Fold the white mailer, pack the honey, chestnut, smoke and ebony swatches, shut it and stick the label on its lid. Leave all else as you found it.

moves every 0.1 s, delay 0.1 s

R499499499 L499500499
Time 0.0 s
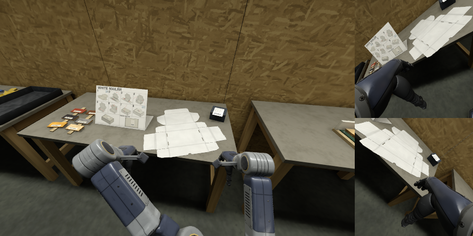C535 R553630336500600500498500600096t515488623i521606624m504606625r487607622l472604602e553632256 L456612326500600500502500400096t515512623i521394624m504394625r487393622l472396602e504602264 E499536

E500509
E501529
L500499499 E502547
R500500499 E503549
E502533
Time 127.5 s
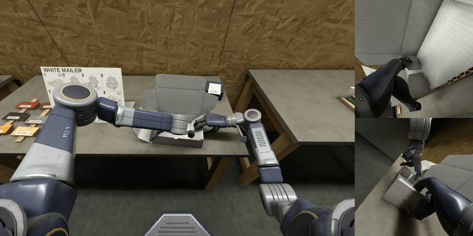C547 R530631352447584511416447510044t515517624i524576625m506576625r490542566l479539559e582617274 L471630350438578495503496400096t502511620i528378615m498379618r486382615l472386595e433555316 E500548

R497517498494500496500i499494500
R497517498494500493500t500505500i499500500 Lt501499501
R498517498494500492500t500504500m500495500
R498517498494499492500t500504500m500501500r501498501
R498516498494499492500t500504500m500501500
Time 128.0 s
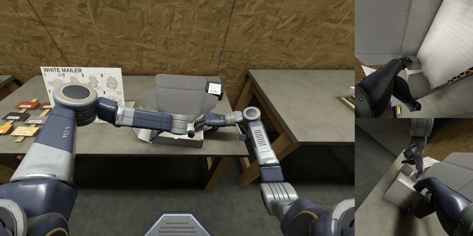C547 R530631352455589510412454511036t515523624i523575626m506572625r489542565l479539559e582617275 L471630350438578495503496400096t501511620i528378615m498379618r486382615l472386595e433555316 E500548

R498515498493500492500t500504500
R498513498493500493500t500504500
R498511498494499493500t500504500
R498507498495499492500t500504500r500499502
R498504498495500492500t500503500
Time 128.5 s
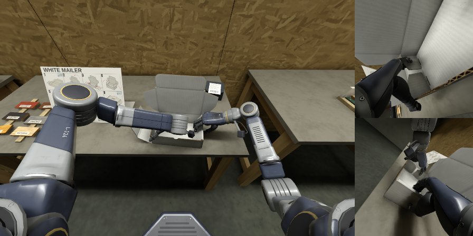C547 R531631352467594507407466512031t515529624i523575626m506574625r490541564l479539559e584615277 L471630350438578495503495400096t502512620i528378615m498379618r486382615l472386595e433555316 E500548

R498501498495500493500t500503500e505492508
R498499498496499493500t499503500
R499499499497499494500 L499502499
R499499499498500495500t500503500
R500500499t500503500
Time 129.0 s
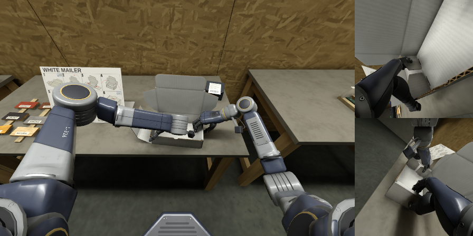C548 R531630351479598503403478514027t515533624i523575626m506575625r490540565l479539559e586612280 L471630349438578495503496400096t501512620i528378615m498380618r486383616l472386595e433555315 E500548

Rt500503500
R501501498t501507498i500495499m500496499
Rt502518493i499489498m500490497r500500498l500500498
Rt504527487i499485496m499485495r500500497
Rt503527487i499488497l501500497
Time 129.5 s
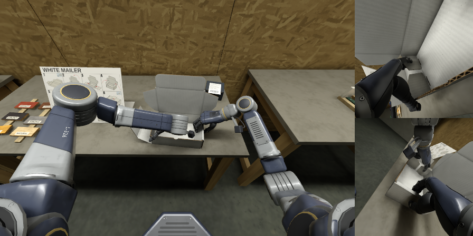C548 R531630350480598503403480514017t515537624i523569625m506569624r490541564l479539558e586611280 L471630349438578495503496400096t501511620i528378615m498380618r486383616l472386595e433555315 E500548

Rt503527487i499492498m500491497r500500497
Rt503524489m500493499l501501498
Rt503525489i500493499r500500497l500500498
Rt503525488m500492498l500500498
Rt503525488i500491498m500491497r500500497l500500498
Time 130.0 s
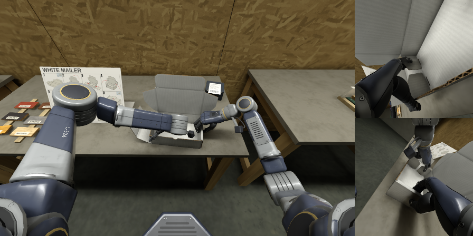C548 R532631350480598503403480514009t515541623i523565624m506565624r490541561l479540555e586611280 L471630349438578495503496400096t501511620i528378615m498380618r486383616l472386595e433555315 E500548

Rm500490496l500501498
Rt503525488r500501497l500501498
R498500499m499491497l500501498
hold
Rt502526487r499501498l500501499
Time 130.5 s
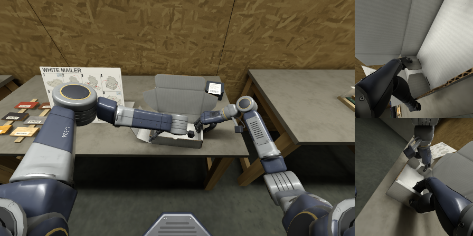C548 R532630350480598502403480514007t516541623i524563624m506563623r490542558l479541552e586611280 L471630349438578495503496400096t501511620i528378615m498380618r486383616l472386595e433555315 E500548

hold
R498501499
R497506499
R497510499
R497515499
R497519499499500500500t503526487i498492497
R496524499498500500500
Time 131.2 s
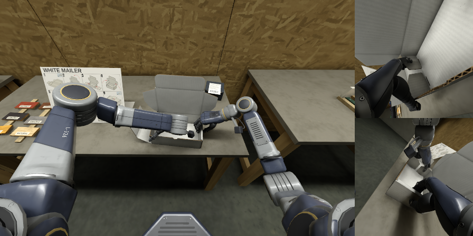C547 R531631351479598504403479513007t516541623i524562624m506563623r489543557l478542551e586612280 L471630350438578494503495400096t501511620i528378615m498380618r486383616l472386595e433555316 E500548

R496527499
hold
hold
hold
R497519498
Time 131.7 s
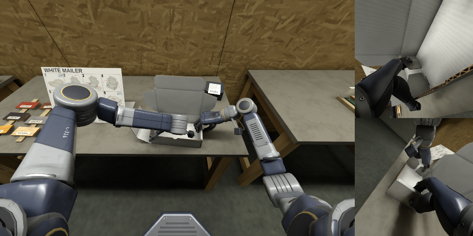C547 R531631353478597507403477512006t516542623i523563624m506563623r489544557l478542551e585613280 L471630350438578494503495400096t501510620i528378615m498380618r486383616l472386595e433555317 E500548

R496512498
R496505498
R496499498
R496498498
Rt503525488
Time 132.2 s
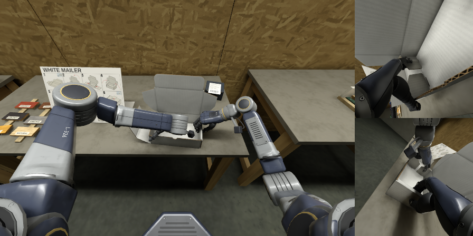C548 R531630351480598504403480513006t516542623i522563624m506563623r489543557l478542551e585612280 L471630350438578495503496400096t501511620i528379615m497380618r486383616l472386595e433555315 E500548

R497499498499500501500
hold
hold
Rm500493497
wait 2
R499502499
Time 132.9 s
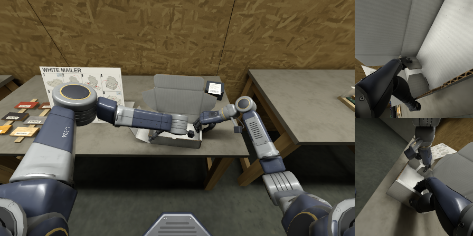C548 R530631350480598503403480513005t516542623i522562623m506562623r489543557l478542551e585612280 L471630349438578494503496400096t501511620i528378615m497380618r486383616l472386595e433555315 E500548

R499506499t503525487
R498509499
R498512499
R498515499t503524488
R498518499
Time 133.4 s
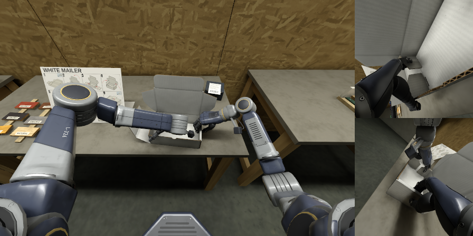C547 R530631351479598505403479512004t516543622i522562623m506562623r489544558l478542551e585612280 L471630350438578494504495400096t501510620i528378615m498380618r486383616l472386595e433555315 E500548

R498522499
R498525499
hold
Lt500497500
Lt500495501
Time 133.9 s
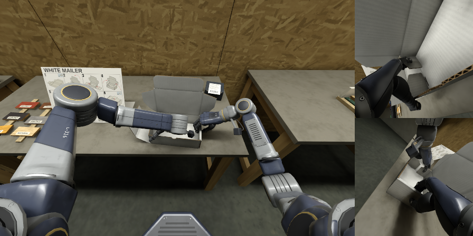C547 R531632352478597507403478512004t516544622i522562623m506563623r489544558l478542551e585613280 L471630350438578494504495400096t501508620i528378615m498380618r486383616l472386595e433555316 E500548

Lt500495501
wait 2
R498517499
R498510499e502498501
R498504499
R499499499
R499498501498499500500 L501501498499499500500
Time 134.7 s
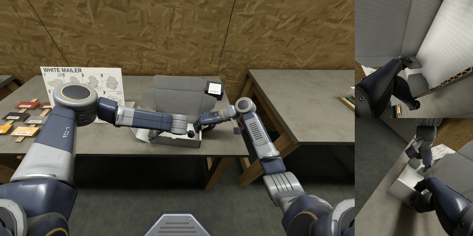C547 R530631351479598504403479512004t516544622i522563624m506563624r489544558l478542551e586612280 L471630350438578494504495400096t500506621i528378615m498380618r486383616l472386595e433555315 E500548

R500498503499498501500 L502501496499497501500t502498501
R501498504499497501500 L503501495499497501500
R501498504499496501500 L504501494499496500500
R501498505499496500500 L504501494499495500500
R501498505500496500500 L503501494499496501500
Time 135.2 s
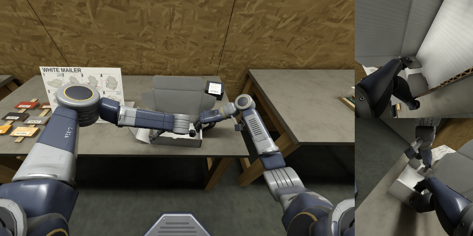C548 R531631352479598501402479507004t516544622i522563624m506563624r489543557l478542551e586609283 L472630348438578490509495401096t500506621i528378615m498380618r486383616l472386595e435556315 E500548

R501499505500496501500 L503501495500497501500
R501499504499497501500 L502501496500497499500
R500500502 L500501497499498493500
R499502500 L498501497499499487500
R499504499 L497500498499500485500e470499493
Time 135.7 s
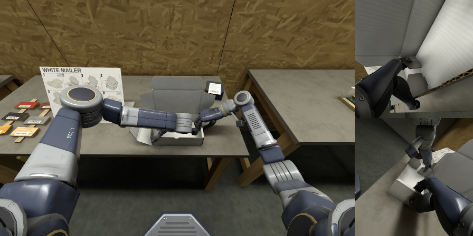C548 R532631354479598500402479501004t516544622i522563624m506563624r489543557l478542551e586606287 L473630346442581486516494401096t501506621i527378615m498380618r486383616l472386595e434557315 E500548

R499505499e499501501 L496501498499501484500
R499505499499500500500 L496502498499500483500t500499500i497503501e467502489
L496502499499500484500i498502501m503502501e469502488
L498501500499500490500i499501500
L499501499i499500500
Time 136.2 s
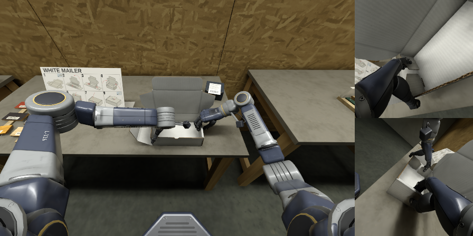C548 R532632355479598501402479500004t516544622i522563624m506563624r489543557l478542551e586606287 L473631346469594487513491401096t502504621i524380616m500380618r487382615l472386595e418558310 E500548

hold
R500500500500500500500 L500500500500500500500m502502501
hold
hold
Li499500500
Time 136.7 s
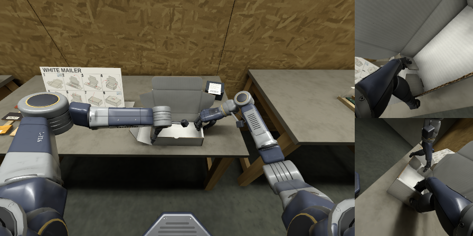C548 R532631355479598502402479500004t516544622i522563624m506563624r489543557l478542551e586606286 L473631346472595487513490401096t502504621i524380616m500381618r487382615l472386595e416558309 E500548

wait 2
R500502499499501500500 L499500498
R501504499498502500500 L499499497
L498500497500500495500
R501505499 L498500498500500488500
L497500499500500485500
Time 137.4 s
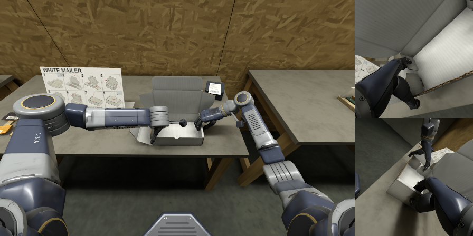C548 R532631355479598501402479501004t516544622i522563624m506564624r489544557l478542551e586607287 L472631346477596487513489401096t502504621i524379615m501381619r487382615l472386595e414558308 E500548

L496501500500500484500i499503502m501499500
L498500500500500488500
Le493500495
hold
L500500500
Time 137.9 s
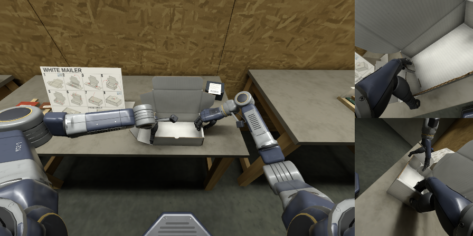C548 R532631355479598501402479501004t516544622i522563624m506564624r489543557l478542551e586606287 L472631346496599487510487401096t502504621i523382617m502380619r487382615l472386595e403562300 E500548

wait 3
L500500500
hold
Rt502521489i499490497m499490495 L500500500
hold
hold
L500490499
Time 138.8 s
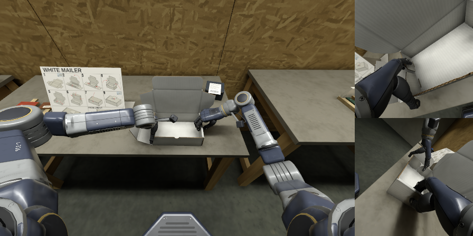C548 R532631355479598501402479501004t516544622i522563624m506563624r489543557l478542551e586607287 L472631346496599487510487401096t502504621i523382617m502380619r487382615l472386595e403561300 E500548

L500478500
L500469500
L501466499e499480501
L501478499
hold
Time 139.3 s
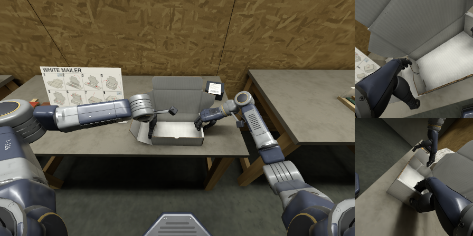C548 R532631355479598501402479501004t516544622i522563624m506563624r489543557l478542551e586607287 L472618346496599487510488401096t502504621i523382617m502380619r487382615l472386595e402555300 E500548

hold
L500500500
hold
Lt501501500i500502501m500501500r500501501
Lt505504501i500505503m501504502r500519503l500508506
Lt510506502i501509506m503509505r501559493l503538513
Lt511505502i501511506m503511506r502572463l506567496
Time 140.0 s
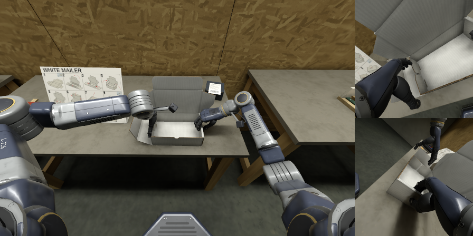C548 R532631355479598501402479501004t516544622i522563624m505563624r489543557l478542551e586607287 L472617346496599487510487401096t503505622i523384619m503382619r487387617l472388596e402554300 E500548

Lt509504501i500507504m503509504r502550452l506564462
Lr501519464l503534455
Ll501506470
Lr501501496l500499490
L499499500500501500500t500496501i500505501m500505500r501500495l501500496
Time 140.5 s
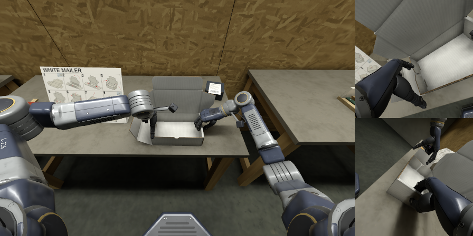C548 R532631355479598501402479501004t516544622i522563624m505563624r489543557l478542551e586607287 L472617346496599487510487401096t515512623i523395625m506393625r489460571l478461564e402554300 E500548

L494496501502507499500t500489501i501512500m500513500
L489492501505513497500t500488501i501510500m500513500
L486491501506516496500t500488500i500507499m500513500
L485491502506517496500t499489500i500509499m500512500
L485491502506516496500t499488500i500511500m500512500e476500472
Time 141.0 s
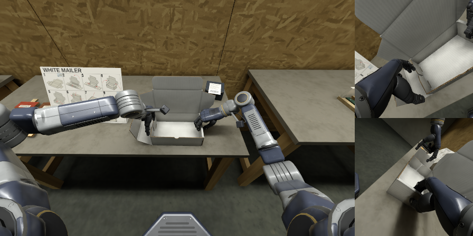C548 R532631355479598501402479501004t516544622i522563624m505563624r489543557l478542551e586607287 L468614347498600493493493400076t516499625i524408626m506408625r490460566l479461560e394554293 E500548

Rt501521490m500491496 L486491502506516496500t500488500i500511500m500511500e479499472
L486491502506516497500t500496500i500501500m500501500
L486491502506516497500t501487498i499505499m500506499r500500497l500499498
L486491502506516496500t500497500i500504500m500503500r500500499l500499500
L486491502506516496500t501492499i500507500m500506499r500500499l500500499
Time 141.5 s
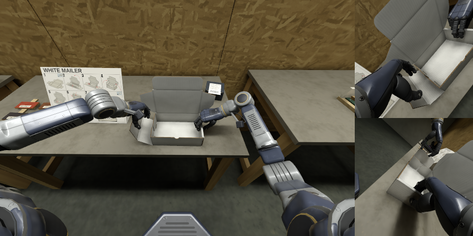C548 R532632355479598501402479501004t516544622i522563624m506563624r489543557l478542551e586607287 L460610349504600504463506407050t515484624i523419625m506420625r490460566l479461559e383555277 E500548

L485492502506516496500t500503501i501501501m500500501r500500501l500501501
L485492502506516497500e493510481
L485492503506516497500i500499500e495515484
L486494503506517496500e498524487
L485496503505517496500
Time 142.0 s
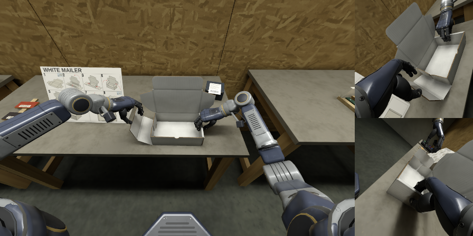C547 R532631355479598501402479501004t516544622i522563624m506563624r489543557l478542551e586606287 L452604350514598513437519424044t515482625i524423626m506423626r490460566l478461560e378561265 E500548

L485498503504517497500
L485501503504517497500
L485504504503517497500
L484505504502518497500
L484506504502518497500e508507516
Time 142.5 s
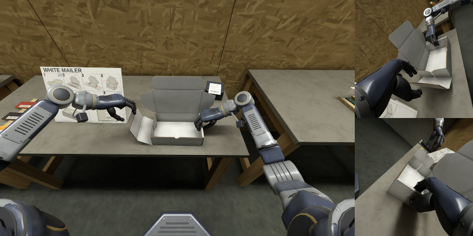C547 R532631355479598501402479501004t516544622i522563624m506563624r489543557l478542551e586607287 L443604352526596514419529450044t515483625i524424626m506423626r490460566l478461560e380575264 E500548

L485507504501517497500e508502518
L485506505501517497500e510501522
L485508505502517496500e512500525
L486510504502517496500
L490516503501515494500
